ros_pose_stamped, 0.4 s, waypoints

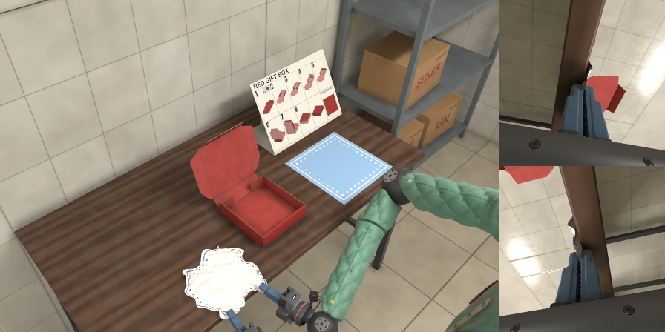R 649 85 3, 99 14 0, 0 0 -100, 2. L 654 215 1, 98 -21 1, -1 0 100, 2. Base. Camera 128 654 1214, 53 -52 -68, -70 -71 0
right_pose: {position: {x: 0.6487, y: 0.0854, z: 0.0027}, orientation: {x: -0.531, y: 0.465, z: -0.464, w: 0.535}}
right_gripper: {position: 0.0018}
left_pose: {position: {x: 0.6538, y: 0.2154, z: 0.0013}, orientation: {x: 0.549, y: 0.443, z: 0.446, w: 0.551}}
left_gripper: {position: 0.0018}
base: {forward: 0.0000, left: 0.0000, turn_left: 0.000}

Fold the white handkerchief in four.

right_pose: {position: {x: 0.6503, y: 0.0856, z: 0.0118}, orientation: {x: -0.552, y: 0.488, z: -0.440, w: 0.513}}
right_gripper: {position: 0.0049}
left_pose: {position: {x: 0.6556, y: 0.2153, z: 0.0111}, orientation: {x: 0.569, y: 0.468, z: 0.420, w: 0.530}}
left_gripper: {position: 0.0041}
